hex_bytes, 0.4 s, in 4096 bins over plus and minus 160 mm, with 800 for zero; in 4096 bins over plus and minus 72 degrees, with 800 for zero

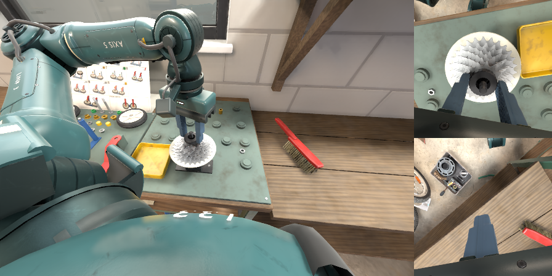R 406 197 49, 0 100 0, -84 0 55, 0. L -41 248 260, 0 100 0, -88 0 47, 39. Base. Head 33 45. Camera 391, 0 71 71, 100 0 0

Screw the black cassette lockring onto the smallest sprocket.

800800800800800800FFF7FA80A8037FD7FEC978DC800800800800800
